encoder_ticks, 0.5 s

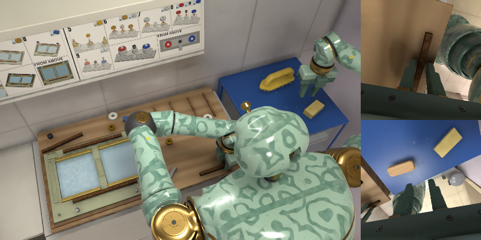R joints 131 76 -101 118 -121 130 11, 400 -367 1059, 0 0 -100, -25 -97 0, 28. L joints 102 3 -102 114 -122 94 -7, 326 -42 877, 0 0 -100, -100 -1 0, 21. Torso joints 267. Base. Camera -158 325 1938, 55 -21 -81, -35 -94 1
3542,2913,904,3395,669,3526,2174,28,3208,2085,882,3346,660,3112,1973,21,267,0,0,2048

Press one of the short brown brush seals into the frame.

3542,2913,904,3394,669,3526,2174,28,3208,2086,881,3345,660,3111,1972,0,267,0,0,2048
